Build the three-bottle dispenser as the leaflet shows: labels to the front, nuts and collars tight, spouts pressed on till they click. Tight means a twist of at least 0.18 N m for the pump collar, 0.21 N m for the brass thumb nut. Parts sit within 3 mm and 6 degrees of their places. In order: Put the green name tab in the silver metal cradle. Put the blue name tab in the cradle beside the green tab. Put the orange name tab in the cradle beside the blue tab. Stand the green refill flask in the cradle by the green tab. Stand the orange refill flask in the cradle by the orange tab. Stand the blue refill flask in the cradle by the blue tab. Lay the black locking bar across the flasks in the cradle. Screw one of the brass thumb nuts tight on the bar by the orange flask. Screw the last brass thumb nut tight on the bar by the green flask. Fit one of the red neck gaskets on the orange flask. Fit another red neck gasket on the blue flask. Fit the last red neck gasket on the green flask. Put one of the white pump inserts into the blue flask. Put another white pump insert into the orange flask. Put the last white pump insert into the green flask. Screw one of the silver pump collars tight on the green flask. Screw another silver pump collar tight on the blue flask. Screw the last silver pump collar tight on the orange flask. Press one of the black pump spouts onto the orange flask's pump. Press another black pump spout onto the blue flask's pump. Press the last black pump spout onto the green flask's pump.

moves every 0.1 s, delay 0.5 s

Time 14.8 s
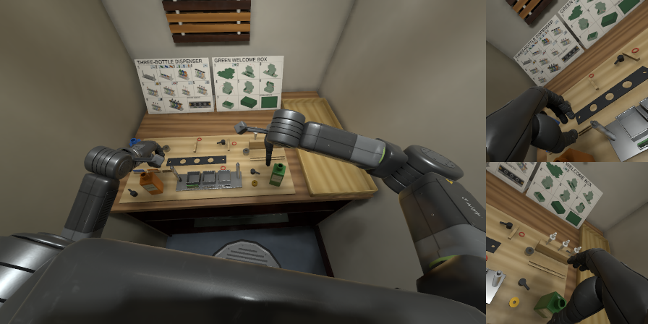C555 R524611339500600500515500599096t515488623i521606624m504606625r487607622l472604602e596576294 L414628339498599511504511401016t515469625i524438625m506438625r490460566l478461559e395614241

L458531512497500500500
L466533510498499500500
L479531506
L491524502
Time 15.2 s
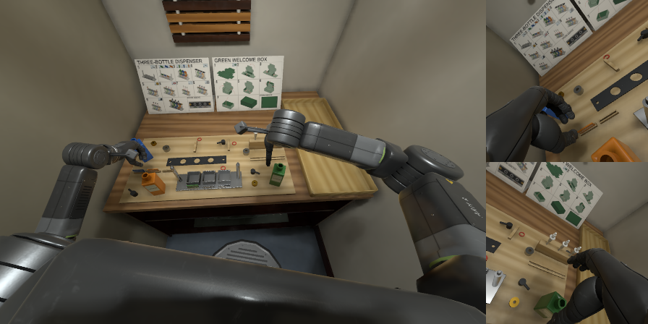C555 R524611339500600500515500599096t515488623i521606624m504606625r487607622l472604602e596576294 L391638346500600504505504400016t515469625i524438625m506438625r490460566l478461559e389609244

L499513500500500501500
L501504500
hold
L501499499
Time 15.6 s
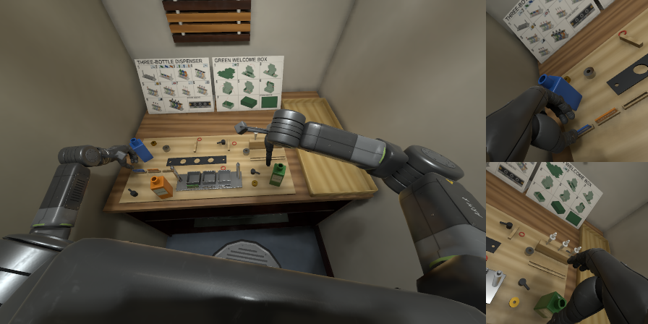C555 R524611339500600500515500599096t515488623i521606624m504606625r487607622l472604602e596576294 L377652350501600500506500400016t515469625i524438625m506438625r490460566l478461559e388607249

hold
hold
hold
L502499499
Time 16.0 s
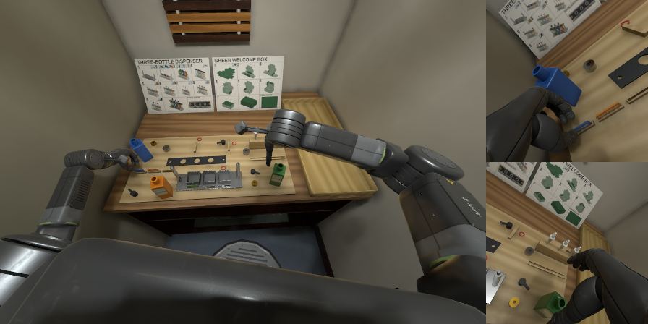C555 R524611339500600500515500599096t515488623i521606624m504606625r487607622l472604602e596576294 L376655350500600500506500400016t515469625i524438625m506438625r490460566l478461559e389608249

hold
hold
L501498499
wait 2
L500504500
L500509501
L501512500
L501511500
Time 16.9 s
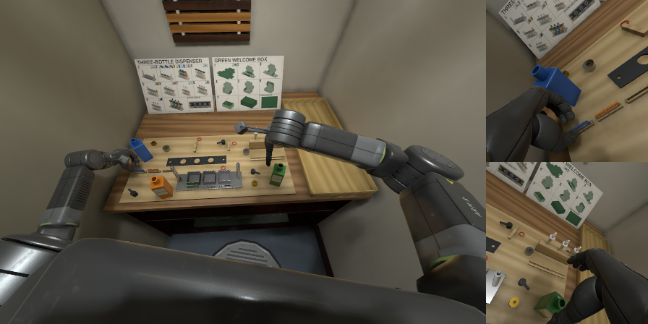C555 R524611339500600500515500599096t515488623i521606624m504606625r487607622l472604602e596576294 L376655350500600500506500400016t515469625i524438625m506438625r490460566l478461559e389608249

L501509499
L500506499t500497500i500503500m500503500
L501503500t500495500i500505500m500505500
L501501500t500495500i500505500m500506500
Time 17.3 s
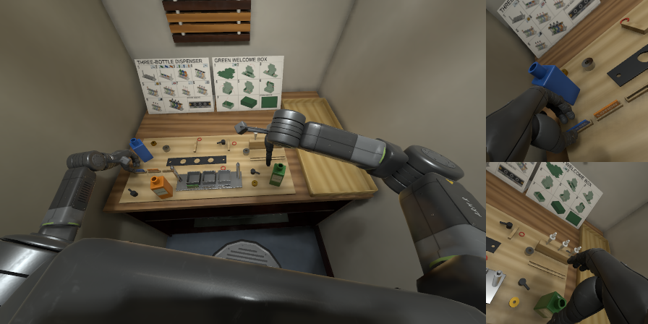C555 R524611339500600500515500599096t515488623i521606624m504606625r487607622l472604602e596576294 L376659350500600500506500400016t515469625i524438625m506438625r490460566l478461559e390609249

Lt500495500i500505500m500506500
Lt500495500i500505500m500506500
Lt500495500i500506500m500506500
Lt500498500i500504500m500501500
